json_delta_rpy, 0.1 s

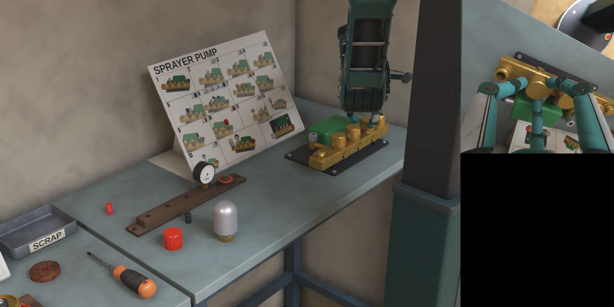R 312 -336 84, -1 1 -100, 5 100 1, 37, tips 0 -28 152, 22 13 152, -23 14 152. Base. Camera -556 896 707, 68 -59 -44, -67 -74 -3

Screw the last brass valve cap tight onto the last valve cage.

{"arm": {"position": {"x": 0.2, "y": -0.3, "z": 0.0}, "rotation": {"roll": -0.4, "pitch": 0.0, "yaw": 9.9}, "grip": 0.24, "thumb": {"thumb_x": 0.0, "thumb_y": -3.4, "thumb_z": 0.0}, "index": {"index_x": 1.8, "index_y": 1.8, "index_z": 0.0}, "middle": {"middle_x": 1.9, "middle_y": -1.0, "middle_z": 0.0}}}
